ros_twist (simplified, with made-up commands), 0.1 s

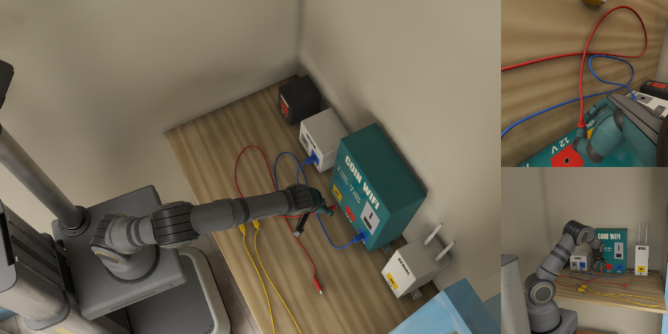R 598 -89 883, 65 -40 -64, -6 82 -57, 3, tips 15 28 90, 15 48 92, 5 38 52. Base. Camera 251 -518 2254, 13 41 -90, 93 -37 -4

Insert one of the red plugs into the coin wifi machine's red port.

twist: {linear: {x: 0.017, y: -0.060, z: -0.001}, angular: {x: 0.00, y: 0.00, z: 0.04}}
gripper: {position: 0.000}
thumb: {thumb_x: 0.000, thumb_y: 0.000, thumb_z: 0.000}
index: {index_x: 0.000, index_y: 0.000, index_z: 0.000}
middle: {middle_x: 0.000, middle_y: 0.000, middle_z: 0.000}
cmd_vel: {linear: {x: 0.000, y: 0.000}, angular: {z: 0.00}}
